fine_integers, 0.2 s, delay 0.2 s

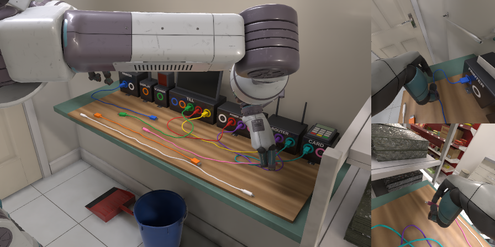R 590 -506 81, 14 -23 -96, -84 -55 2, 0, tips 25 43 133, 28 67 135, 9 56 78. L 631 353 112, 27 5 -96, 12 -99 -2, 13, tips 24 -35 133, 26 -82 135, 9 -54 93. Base. Camera -223 -839 730, 66 55 -51, 64 -77 0
58963,-50577,8073,26229,-14117,3481,0,2486,4294,13271,2777,6672,13534,871,5560,7813,63083,35316,11173,-30716,-1864,-4353,1320,2441,-3466,13295,2564,-8217,13540,859,-5434,9263,0,0,0

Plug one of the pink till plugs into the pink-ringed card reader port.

61360,-56457,7952,28259,-10937,3920,26,2680,6274,12177,3160,4786,12288,873,5558,7824,63022,35326,11058,-30714,-1865,-4326,1331,2419,-3407,13331,2552,-8237,13552,859,-5438,9279,-5,13,3
